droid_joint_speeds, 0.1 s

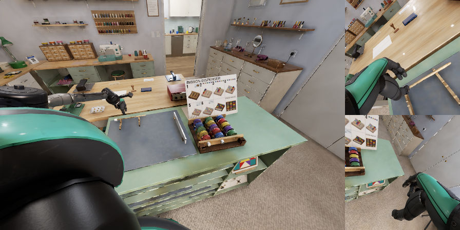R joints -24 129 33 110 98 -51 47, 515 -220 385, -1 0 -100, 100 2 -1, 46, tips 15 5 124, 15 89 126, 7 44 74, -10 40 66, -22 39 60. L joints 17 88 -41 70 66 -36 51, 406 730 88, 0 -2 -100, -64 -77 1, 22, tips 15 -28 124, 24 -66 126, 6 -66 125, -10 -40 66, -22 -39 60. Torso joints 376. Base. Head 36 38. Camera 92 75 597, 61 45 -65, 59 -81 0

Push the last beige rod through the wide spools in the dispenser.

[0.00, 0.00, 0.00, 0.00, 0.00, 0.00, 0.00, 0.51, 0.000, 0.000, 0.000, 0.000, 0.000, 0.000, 0.000, 0.000, 0.000, 0.000, 0.000, 0.000, 0.000, 0.000, 0.000, 0.02, -0.30, 0.01, -0.22, -0.35, 0.01, 0.13, 0.77, 0.000, 0.000, 0.000, 0.000, 0.000, 0.000, 0.000, 0.000, 0.000, 0.000, 0.000, 0.000, 0.000, 0.000, 0.000, 0.000, 0.000, 0.000, 0.00, 0.00, 0.00]
